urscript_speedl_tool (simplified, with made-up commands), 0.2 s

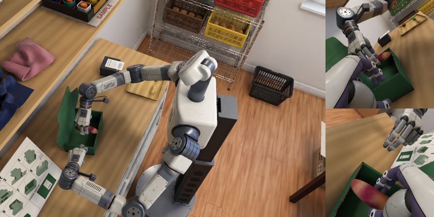R -203 1393 876, 0 100 0, -13 0 -99, 32, tips 16 22 124, 24 68 125, 6 68 125, -10 42 56, -22 42 51. L -195 1386 705, 3 90 43, -7 44 -90, 34, tips 15 -22 124, 23 -71 125, 6 -72 126, -10 -40 66, -21 -39 59. Base. Camera 2366, 12 79 60, 99 -15 0

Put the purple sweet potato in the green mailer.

right: speedl(in_tool([-0.047, 0.072, 0.178, 0.02, 0.03, -0.22]), a=5)
right: rq_move(209)
right: set_thumb([0.000, 0.000, 0.000])
right: set_index([0.000, 0.000, 0.000])
right: set_middle([0.000, 0.000, 0.000])
right: set_ring([0.000, 0.000, 0.000])
right: set_little([0.000, 0.000, 0.000])
left: speedl(in_tool([0.000, 0.000, 0.000, 0.00, 0.00, 0.00]), a=5)
left: rq_move(164)
left: set_thumb([0.000, 0.000, 0.000])
left: set_index([0.000, 0.000, 0.000])
left: set_middle([0.000, 0.000, 0.000])
left: set_ring([0.000, 0.000, 0.000])
left: set_little([0.000, 0.000, 0.000])
set_base([0.000, 0.000, 0.00])
